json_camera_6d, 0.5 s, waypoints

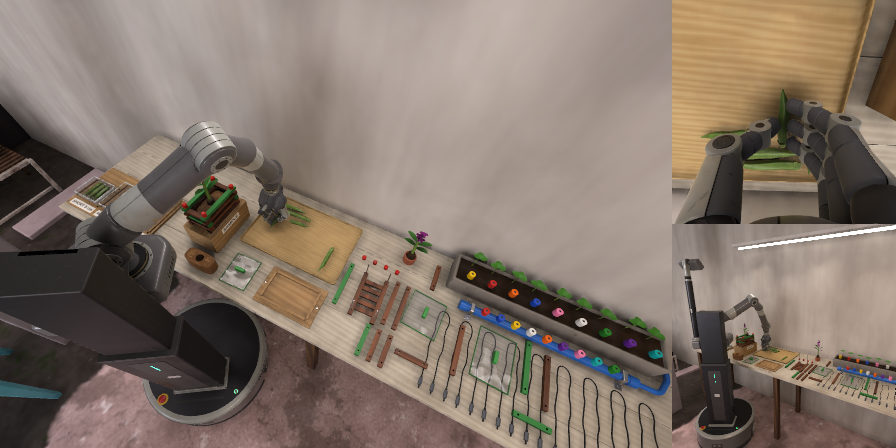R -267 -31 1351, -6 58 81, -89 -40 21, 8, tips 0 -17 177, 30 11 179, 0 14 178, -30 14 178. Base. Camera 1139, 6 -58 -81
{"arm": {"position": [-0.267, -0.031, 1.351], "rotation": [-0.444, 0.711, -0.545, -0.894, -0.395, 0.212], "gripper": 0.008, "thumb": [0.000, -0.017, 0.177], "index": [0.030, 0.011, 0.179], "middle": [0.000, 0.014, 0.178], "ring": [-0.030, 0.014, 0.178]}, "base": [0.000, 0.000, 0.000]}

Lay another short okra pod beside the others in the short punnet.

{"arm": {"position": [-0.303, -0.143, 1.324], "rotation": [-0.444, 0.711, -0.545, -0.895, -0.384, 0.227], "gripper": 0.000, "thumb": [0.000, -0.011, 0.174], "index": [0.030, 0.006, 0.177], "middle": [0.000, 0.012, 0.177], "ring": [-0.030, 0.011, 0.176]}, "base": [0.000, 0.000, 0.000]}
